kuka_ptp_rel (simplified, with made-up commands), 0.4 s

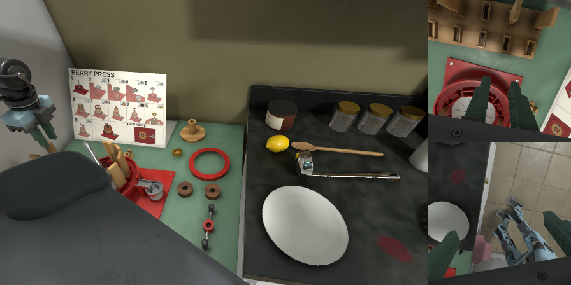R joints 130 57 -75 114 -60 115 -74, 349 -276 1261, 0 0 -100, -64 -76 -1, 110. L joints 37 117 -56 92 -68 62 -83, 231 706 1007, -4 7 -100, 88 47 -1, 24. Torso joints 487. Base. Head 33 43. Camera 123 45 1415, 61 40 -68, 54 -84 0

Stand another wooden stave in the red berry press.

L: PTP_REL {A1 -4.80, A2 -13.60, A3 7.70, A4 -23.58, A5 -5.14, A6 5.89, A7 -9.38}
